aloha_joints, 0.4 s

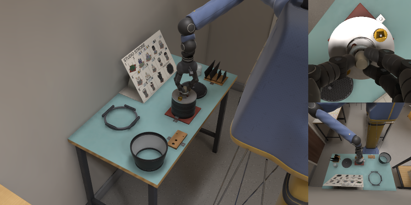R joints 79 58 -106 119 -70 -17 109, 572 -340 944, 0 0 -100, 77 64 0, 12, tips 0 -18 176, 15 16 178, -15 16 178. Torso joints 922. Base. Camera -36 996 2070, 40 -65 -65, -85 -52 0
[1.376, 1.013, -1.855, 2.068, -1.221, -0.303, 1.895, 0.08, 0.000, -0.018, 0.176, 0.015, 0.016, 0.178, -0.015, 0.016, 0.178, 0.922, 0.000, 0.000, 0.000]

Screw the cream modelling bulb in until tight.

[1.380, 1.015, -1.851, 2.071, -1.226, -0.299, 1.899, 0.09, 0.000, -0.020, 0.177, 0.015, 0.018, 0.178, -0.015, 0.018, 0.178, 0.922, 0.000, 0.000, 0.000]
